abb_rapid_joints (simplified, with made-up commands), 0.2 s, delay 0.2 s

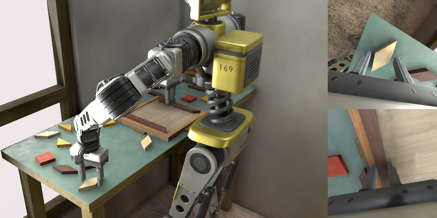R joints 87 51 -124 122 -113 61 83, 318 -203 39, 0 1 -100, 9 100 1, 24. L joints 86 99 -129 120 -114 54 -50, 226 425 23, 0 0 -100, 98 18 0, 55. Torso joints 463. Base. Camera -510 1144 782, 48 -75 -45, -84 -54 1
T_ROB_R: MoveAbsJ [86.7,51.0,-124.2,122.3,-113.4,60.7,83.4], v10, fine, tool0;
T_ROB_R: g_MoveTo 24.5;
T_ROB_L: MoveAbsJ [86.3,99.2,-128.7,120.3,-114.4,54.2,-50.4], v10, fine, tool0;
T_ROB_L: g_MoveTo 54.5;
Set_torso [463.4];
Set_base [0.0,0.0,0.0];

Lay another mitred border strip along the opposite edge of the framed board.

T_ROB_R: MoveAbsJ [86.7,51.0,-124.2,122.4,-113.5,60.7,83.5], v10, fine, tool0;
T_ROB_R: g_MoveTo 39.4;
T_ROB_L: g_MoveTo 14.5;
Set_base [-0.2,0.0,0.0];
